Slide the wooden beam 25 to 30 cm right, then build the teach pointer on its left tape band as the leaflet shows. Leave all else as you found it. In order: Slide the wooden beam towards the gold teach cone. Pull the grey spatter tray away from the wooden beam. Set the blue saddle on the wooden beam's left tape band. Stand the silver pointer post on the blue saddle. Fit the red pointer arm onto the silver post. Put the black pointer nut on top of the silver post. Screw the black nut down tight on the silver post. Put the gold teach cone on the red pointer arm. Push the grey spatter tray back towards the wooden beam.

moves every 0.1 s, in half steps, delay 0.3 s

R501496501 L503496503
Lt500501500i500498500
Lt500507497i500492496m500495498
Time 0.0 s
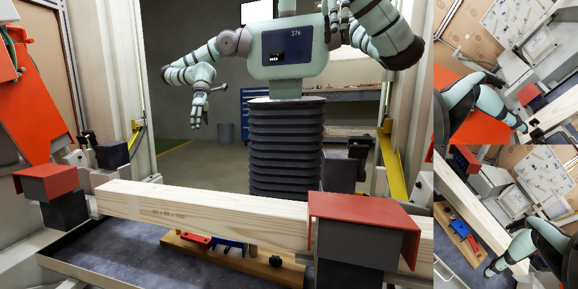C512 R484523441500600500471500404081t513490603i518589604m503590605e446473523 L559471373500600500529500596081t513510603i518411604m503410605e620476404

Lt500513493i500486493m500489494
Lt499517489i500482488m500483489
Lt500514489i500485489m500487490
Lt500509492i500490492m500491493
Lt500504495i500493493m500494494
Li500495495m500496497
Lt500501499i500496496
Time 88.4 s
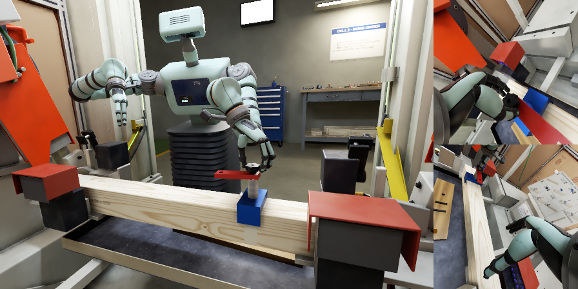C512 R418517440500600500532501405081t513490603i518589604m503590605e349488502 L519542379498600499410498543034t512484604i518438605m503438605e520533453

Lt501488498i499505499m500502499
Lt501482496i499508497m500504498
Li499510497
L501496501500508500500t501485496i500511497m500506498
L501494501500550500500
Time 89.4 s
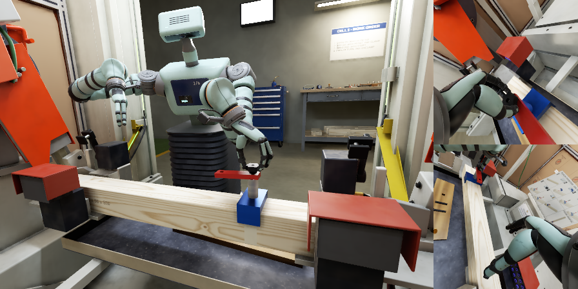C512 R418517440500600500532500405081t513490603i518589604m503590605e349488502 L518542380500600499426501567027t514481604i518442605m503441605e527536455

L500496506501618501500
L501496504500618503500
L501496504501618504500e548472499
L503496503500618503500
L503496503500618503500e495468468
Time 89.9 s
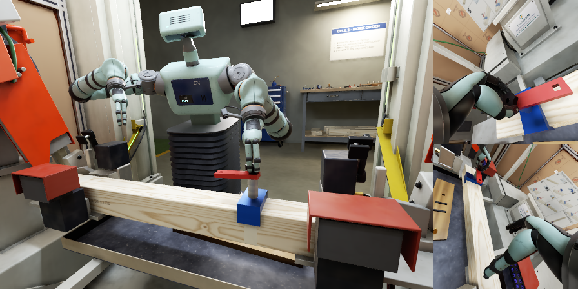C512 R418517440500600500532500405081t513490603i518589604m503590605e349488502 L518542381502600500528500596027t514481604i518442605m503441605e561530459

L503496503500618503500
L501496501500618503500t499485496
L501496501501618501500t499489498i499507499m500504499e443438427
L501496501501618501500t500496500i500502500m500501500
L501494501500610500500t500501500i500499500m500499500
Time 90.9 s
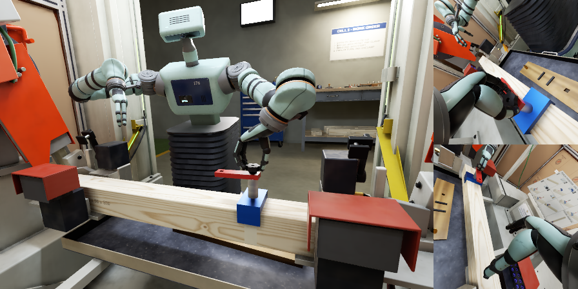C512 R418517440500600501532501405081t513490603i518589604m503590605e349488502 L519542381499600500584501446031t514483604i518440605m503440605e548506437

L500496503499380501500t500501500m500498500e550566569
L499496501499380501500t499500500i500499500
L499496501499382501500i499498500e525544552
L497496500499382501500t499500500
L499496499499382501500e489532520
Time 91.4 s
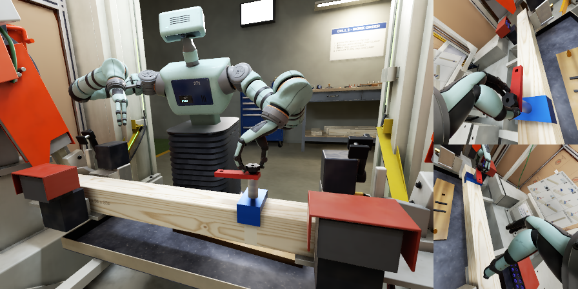C512 R418517440500600500532500405081t513490603i518589604m503590605e349488502 L518542381501600500590499543036t514486604i518438605m503436605e563522453

L499496499497380500500
L497496500497380500500
L499494499497382500500e409530481
L501494499497382500500
L500494500499380499500
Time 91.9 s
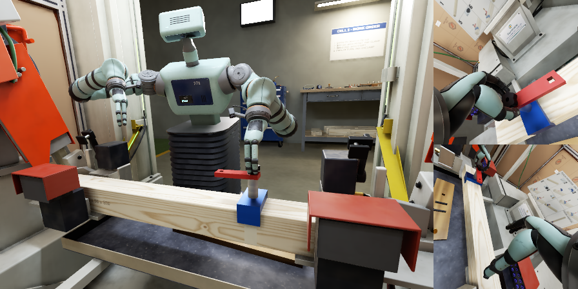C512 R418517440500600500532501405081t513490603i518589604m503590605e349488502 L518543381500600501500499600037t513486604i517436605m503436605e559530458

L500494500500380497500t500497500i500503500m500503500
L499494501500382497500t500495500i500505500m500505500
L497496503501390496500t500499500m500505500
L496498504501432496500t500501500i500505500m500505500
L496498504500476494500t501496500i500501500m500500499e466482495
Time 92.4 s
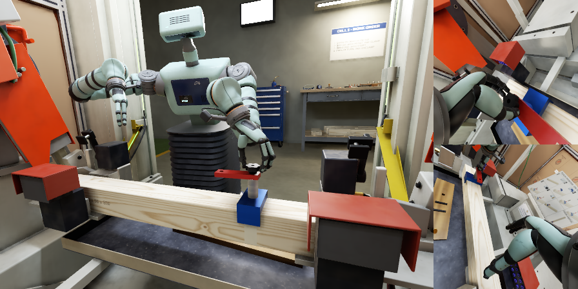C512 R418517440500600500532501405081t513490603i518589604m503590605e350488502 L519542380498600500415498553035t513485604i517437605m503437605e528535454

Lt501489498i500504499m500501499
L501496501499500499500t501483497i500507498m500503499
Li500509498m500505499
Lt501485496i500511497m501507498
L500496503500508500500i499512497m501508498
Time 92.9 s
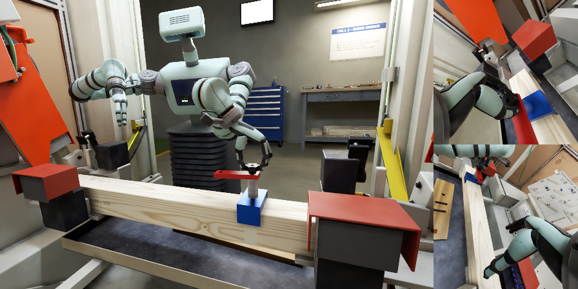C512 R418517440500600500532500405081t513490603i518589604m503590605e349488502 L519542380500600500401500514028t513481604i518441605m503440605e508529451

L500494503500550500500
L501494501500594500500m500507498e606546520
L501496504499614501500
L500496506501618501500e654512517
L499496504501620501500
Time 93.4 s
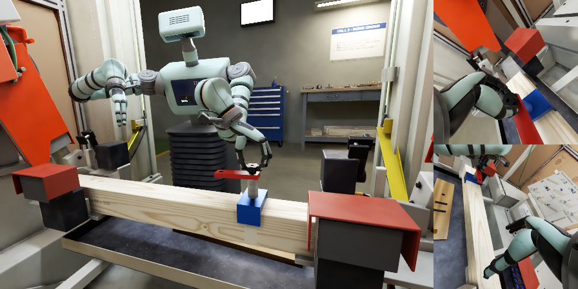C512 R418517440500600501532500405081t513490603i518589604m503590605e349488502 L518542380501600500413501549026t514481604i517443605m504442605e520534454

L499496504501620501500t499484496i500510497m500505498
L500496506500618503500
L501496504500618503500e578470512
L503496503500618503500
L503496503501618504500e521470484
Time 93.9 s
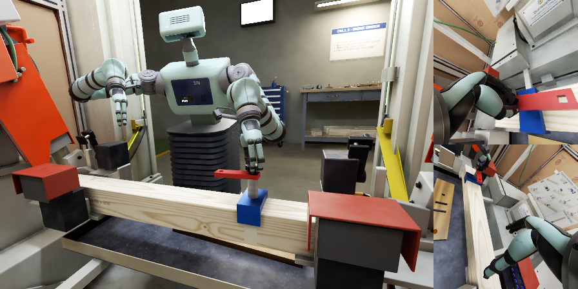C512 R418517440500600500532500405081t513490603i518589604m503590605e349488502 L518543381502600500506500600026t513481604i517442605m503442605e557532458

L504496504500618503500
L503496503500618503500e478460451
L504496501500618503500
L501496501501618501500t499488497i500508498m501504499
L501494501500618500500t500496500i500503500m500501500
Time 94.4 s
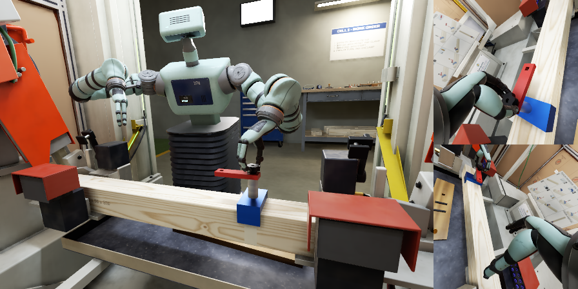C512 R418517440500600500532500405081t513490603i518589604m503590605e349488502 L518543381501600500593500538026t513481604i517442605m503442605e562523453

L501494501500610500500t500501500i500499500m500499500
L501494501500568500500t500501500i500499500m500499500
L501494501500516500500t500501500i500498500m500498500
L500496503500460500500t499502500i500498500m500497500e516530518
L499496504500416500500t499503500i500497500m500497500
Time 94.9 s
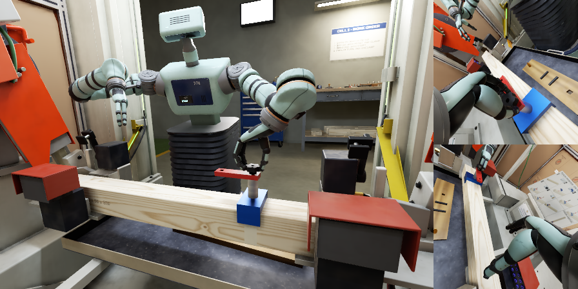C512 R418517440500600500532501405081t513490603i518589604m503590605e349488502 L519543381499600500584501446030t514483604i517441605m503441605e548506437

L499496504500396500500
L500496503500392500500t500501500i500498500m500498500e547562560
L499496501499394501500i500498500
L499496501499394501500e526544551
L499496501499394501500
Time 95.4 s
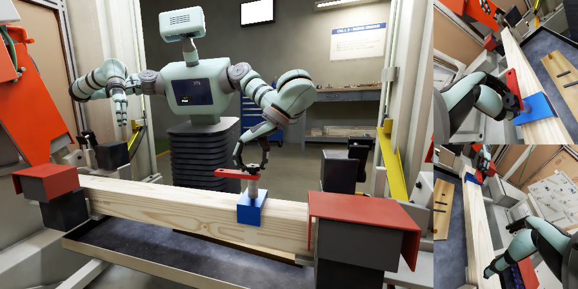C512 R418517440500600500532500405081t513490603i518589604m503590605e349488502 L519543381501600500599499515036t513486604i518437605m503437605e560519449

L499498501499394501500m501499500e502530527
L499498501499396501500
L497496500500396500500e465524499
L499496499500394500500
L499498499499394499500t500497500i500503500m500502500
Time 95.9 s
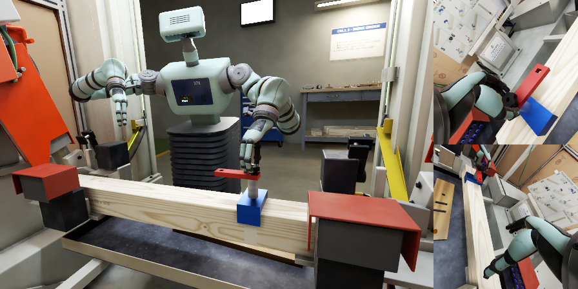C512 R418517440500600501532501405081t513490603i518589604m503590605e349488502 L518543381500600500539500592037t513486604i518436605m504436605e564528459

L500496500500394497500t500495500i500505500m500504500
L499496501501402499500t500495500m500504500
L497496503500438497500t499500500i500505500m500504500
Lt500499500i500501500m500499500
Lt502493499i500504499m500501500
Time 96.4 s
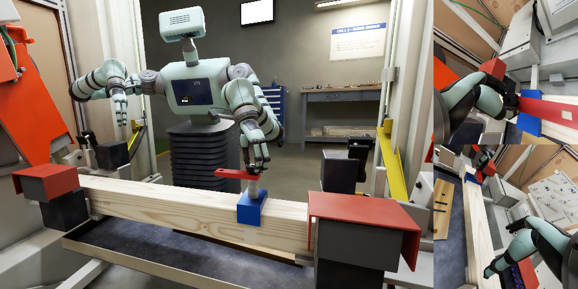C512 R418517440500600500532501405081t513490603i518589604m503590605e349488502 L519542380498600499445499583031t513483605i518439605m504439605e542535455

Lt502485497i500507498m500502499
L499498501501500499500t502487497
Lt502494499i500504499m500501500
Lt502493499i499506499
Lt502491499i499507499m500502500
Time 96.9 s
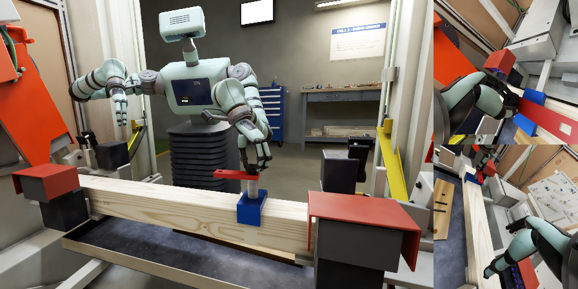C512 R418517440500600500532500405081t513490603i518589604m503590605e349488502 L518542380500600499437501578028t512481604i518440605m504440605e537535455

Lt502490498i499508498
Lt502488497i500509498m500504499
L501496501500510500500t502485497i500511498m500505499
L501496501500544500500t503479494i499515496m500506498
L500496503500578500500t503478494i499516496m500506498
L501498504500592500500t502475492i499518495m500507498
L500498506500596503500t502473490i500520494m500507498
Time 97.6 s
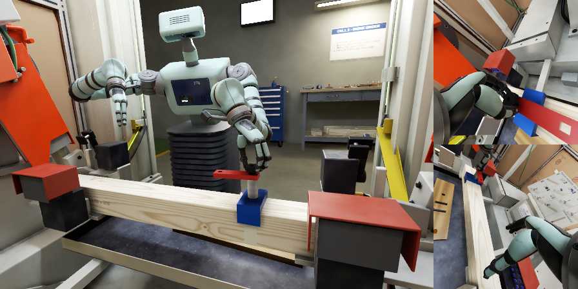C512 R418517440500600500532500405081t513490603i518589604m503590605e349488502 L518542380500600500443500582027t513481604i518440605m504441605e543535455

L500498506500596503500t502470488i500522492m500508497
L501498504500596503500t502471489e545478508
L501498501501596501500i498521493
L500498503500596500500t502474491i497519494m501507498e507480487
L501498504499594501500t503476492i498518495m501505499
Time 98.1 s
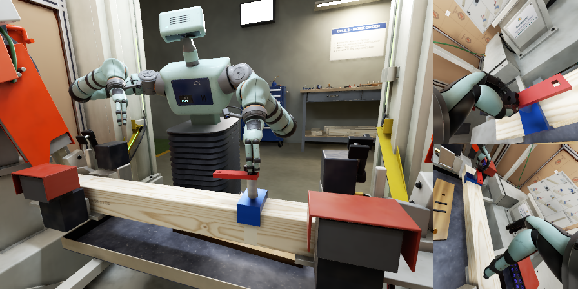C512 R418517440500600500532500405081t513490603i518589604m503590605e349488502 L518542381501600500526500596025t513479604i519441605m503442604e565527459

L503498503500592503500t502478493i499516495
L503500503501590501500t502480494i500515496m501504499e470472456
L501498504500580500500t501482495i499514496
L499498504500562500500t500483495m501503499
L501498504499542499500t499483495i499515496
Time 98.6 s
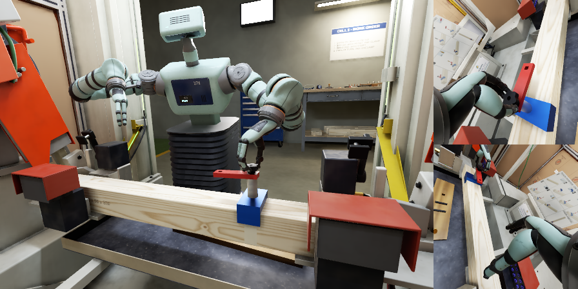C512 R418517440500600500532500405081t513490603i518589604m503590605e349488502 L519543381500600500592501540026t514480604i518440606m503442605e563520452

L501498504499522499500t498481495i500516496m501504499
L500498503500500500500t498478492i500519494m501505498
L499498501501470499500t498475491i500521493m500507498
L499498501501452499500
L501498501500466500500t499473490
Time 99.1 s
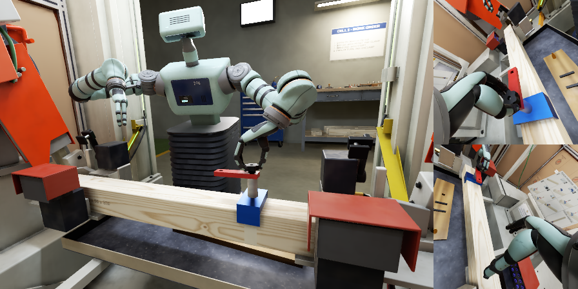C512 R418517440500600500532500405081t513490603i518589604m503590605e349488502 L519543381499600499600501499026t516480604i517440606m504442605e560516447

L501498501t502473490m501508497
Lt504478493i499518495m501507498
Lt504484496i499514497m501505499
L500498503500504500500t504485497i499513497m501504499
L500498503500526500500t503485496
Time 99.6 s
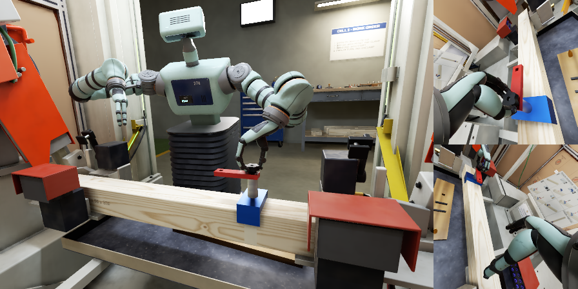C512 R418517440500600500532500405081t513490603i518589604m503590605e349488502 L519543381499600500597501523025t510479604i518441605m503442605e563519451

L500498503500544500500t503483495
L501498504500548500500t502482495i499514496
L501498504499544499500t500479494i499516495m500505498
L501498504499528499500t499475492i499519494m500506498
L501498504500512500500t499474491i500520493m500507498
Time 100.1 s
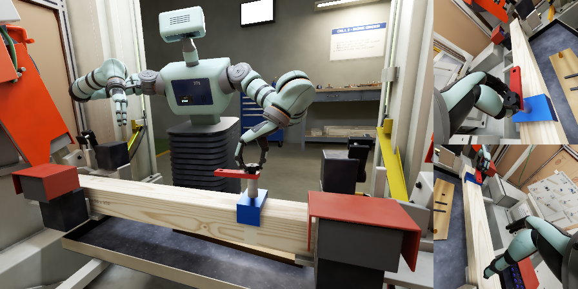C512 R418517440500600500532500405081t513490603i518589604m503590605e349488502 L519543381499600500600501500026t514480604i518440606m504442605e560515446

Li500521493
Lt498474491
hold
Lt497475491i500520494m501505498
Lt496478492i501517495
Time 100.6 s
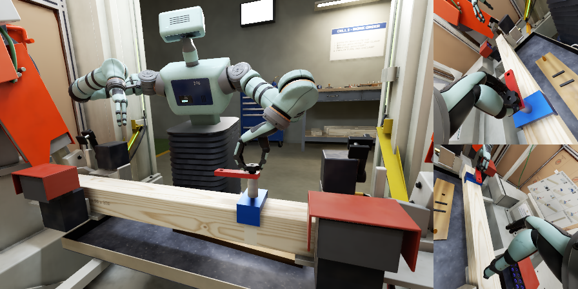C512 R418517440500600500532500405081t513490603i518589604m503590605e349488502 L519543381499600500599501483025t516480604i517440605m503443605e558513444

L500498503500496500500t496479493i501516495m501504498
L500498503500482500500t496480493
L500498503500470500500t497486496i500512497m500503499e503520514
L500496503500480500500t500496500i499504500m500501500
Lt502500500i499499500m500501500
L499494501500498500500t503501500i499498500m500499500
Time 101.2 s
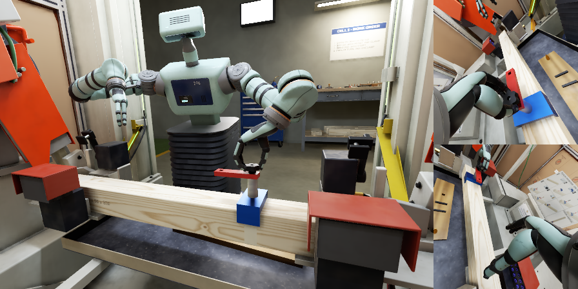C512 R418517440500600500532500405081t513490603i518589604m503590605e349488502 L519543381499600500600501496026t512480604i518440605m504442605e559515446

L499492501t502501500i500498500m500498500
L499482504t501501500i500498500m500498500
L493472513500496500500t501503500i500496500m500497500
L474470536500484500500t499505500i500495500m500495500
L453476560500474500500t499503500i501498500m500497500
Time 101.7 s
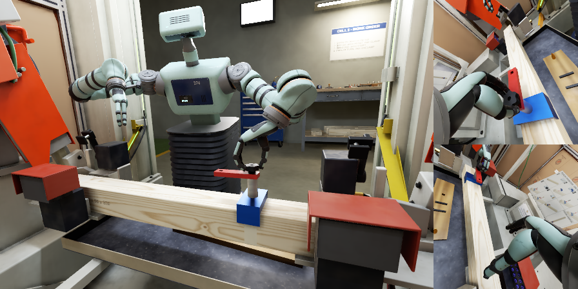C512 R418517440500600501532501405081t513490603i518589604m503590605e349488502 L518541381499600500600501499032t514483605i517437606m504439605e560515446

L441484577500468500500i501500500
L436498583500464500500t499500500i501502500e517540542
L436518580501462501500e506548542
L440536576501464501500e496552544
L444554569500468503500e486558545
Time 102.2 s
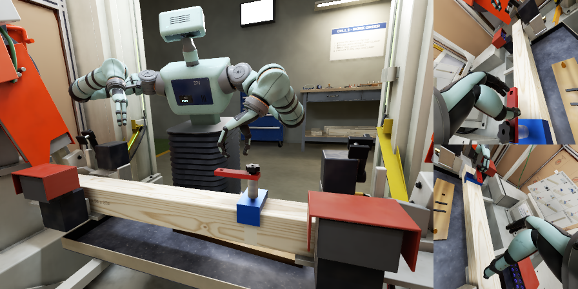C512 R418517440500600500532500405081t513490603i518589604m503590605e349488502 L506537397501600499597499523038t514486605i518435606m504436605e567522456

L448566564500470503500e477562553
L451576561501470501500e468564558
L453582557501470501500e461564565
L453586557500470500500e456562571
L454586556499470499500e451556576
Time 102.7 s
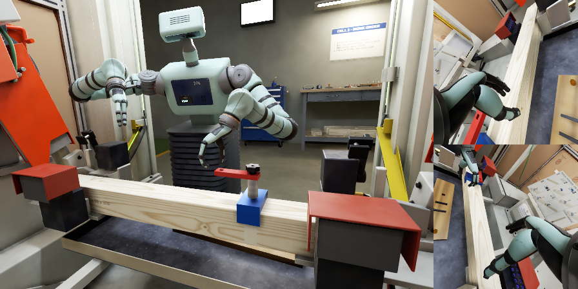C512 R418517440500600500532500405081t513490603i518589604m503590605e349488502 L491553416500600500585500553038t513486605i518436606m504436605e563537470

L454586556500470500500
L454586559500472500500
L455588557499472499500
L454586556499470499500
L457582553499472499500
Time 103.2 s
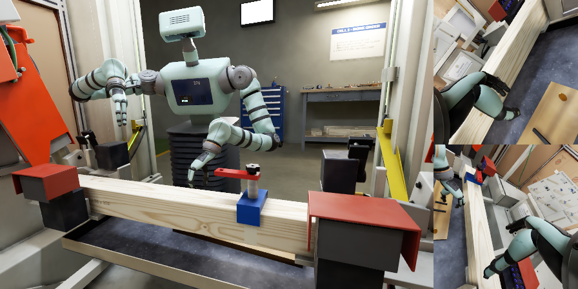C512 R418517440500600500532500405081t513490603i518589604m503590605e349488502 L478578431500600500566500575038t513486605i518436606m504436605e551552491

L462572547499476499500e467510540
L475550534500484500500e486504511
L486526520499490501500e492502503
L494512509
L500506503
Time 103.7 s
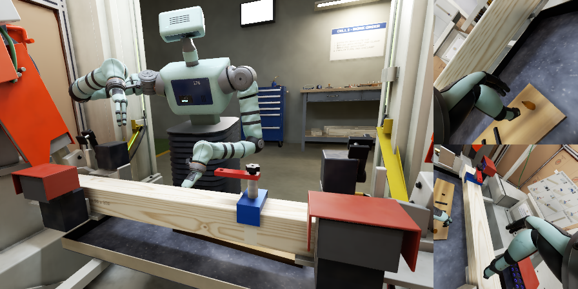C512 R418517440500600500532500405081t513490603i518589604m503590605e349488502 L467598444500600500547500588038t513486605i518436606m504436605e540556505

hold
hold
hold
hold
hold
L500498500
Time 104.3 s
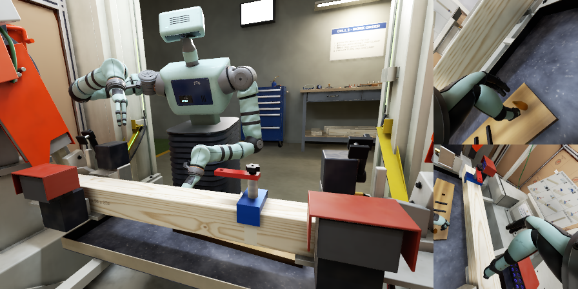C512 R418517440500600500532500405081t513490603i518589604m503590605e349488502 L466601445500600499545501589038t513486605i518436606m504436605e540556506

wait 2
L501500501
L501508501
L501520501501500499500t499497500i500503500m500503500
L500534500t500496500m500501500
L500546500t500492499i499506499m500502500
L501540501t500497500i500503500m500503500
L501526501t500497500i500504500m500502500
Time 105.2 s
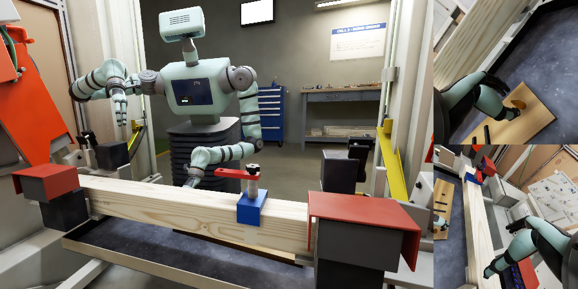C512 R418517440500600500532500405081t513490603i518589604m503590605e349488502 L466604445501600500545500589035t513485605i518437606m504437605e539556505

L501510501t499500500i500502500
L501500501t500494500i500506500m500506500
Lt500496500i500506500m500511500
Lt500496500m500507500
Lt500496500i500504500m500505500
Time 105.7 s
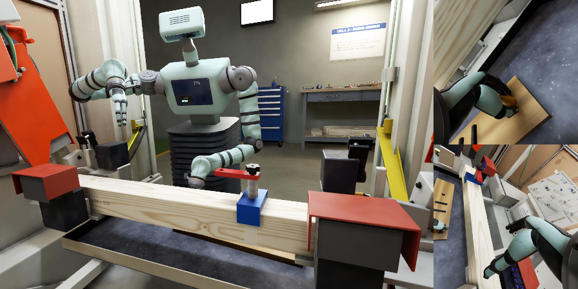C512 R418517440500600500532500405081t513490603i518589604m503590605e349488502 L466613445501600500545500589026t513480604i518442605m504439605e539556504

Li500503500m500503500
Lt500496500
Lt500498499i500503499m500501499
Lt500493498i499506498m500503498
Lt501489496i499508497m500504498
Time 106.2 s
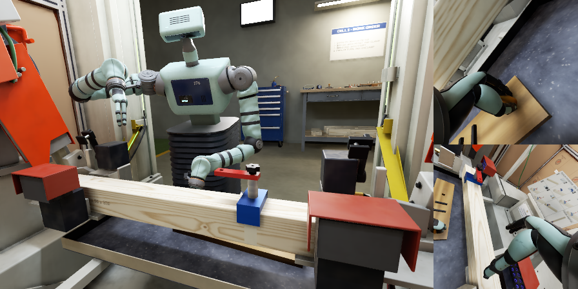C512 R418517440500600500532500405081t513490603i518589604m503590605e349488502 L466612445501600500545500589014t513475605i518449606m504448606e539556504

L501486501t501491497i499506498m500503499
L501472499t501494498i500505498
L506456491e504498493
L511438483500498500500t500493498e507498487
L522420466t500491498
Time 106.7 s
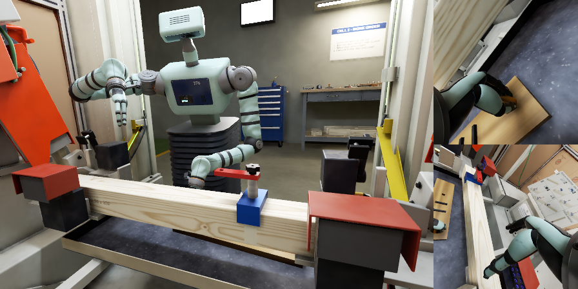C512 R418517440500600500532500405081t513490603i518589604m503590605e349488502 L466611445501600500545500589011t513473604i517450605m504448605e539556505

L531406452500498500500t500490497i499506498
L535398444500498500500t501490497m500504498
L533398443500496500500t501489497i499507498m500505498
L533398443e487494451
L535396442499498499500
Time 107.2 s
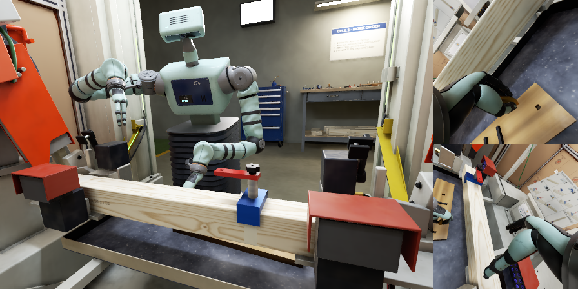C512 R418517440500600500532500405081t513490603i518589604m503590605e349488502 L472591436500600500544500590011t513473604i518450605m504449605e541556500

L536396443499498499500
L536398443500496500500
L537400439
L537402436500496497500
L540408433500496497500
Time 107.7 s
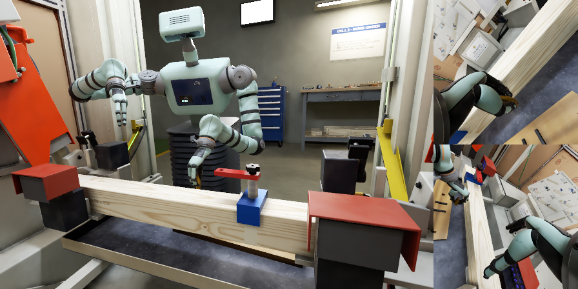C512 R418517440500600500532500405081t513490603i518589604m503590605e349488502 L481563420500600500542500591011t513473604i517450605m503449605e535553486

L544416429500496500500e488460418
L549428427500494500500
L549438430499494499500
L535454447
L522472469497498500500
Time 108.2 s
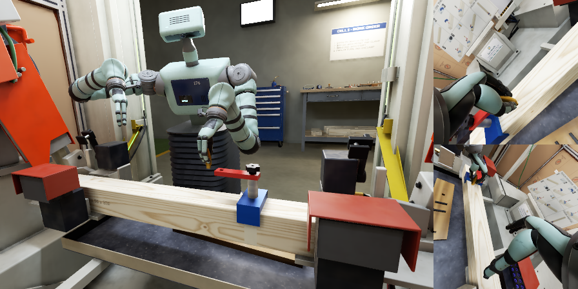C512 R418517440500600500532500405081t513490603i518589604m503590605e349488502 L492540401500600501539499592011t513473604i517450605m503449605e530544465

L511488486
L506498494
L501502499
hold
hold
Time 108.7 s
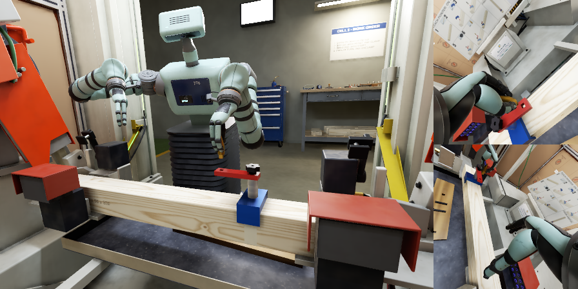C512 R418517440500600500532500405081t513490603i518589604m503590605e349488502 L499532390500600500536500593011t513473604i517450605m503449605e531539458

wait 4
L501496501
L501498501
L501504504492502503500t500489497
L500510508483504509500
L502516510475508512500
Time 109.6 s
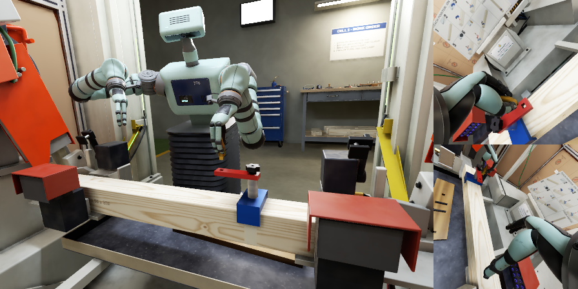C512 R418517440500600500532500405081t513490603i518589604m503590605e349488502 L499533390500600500536500593011t513473604i517450605m503449605e532539458

L503518511470510513500
L503516511473508513500
L502514510478506512500
L501512507486504506500
L501510504
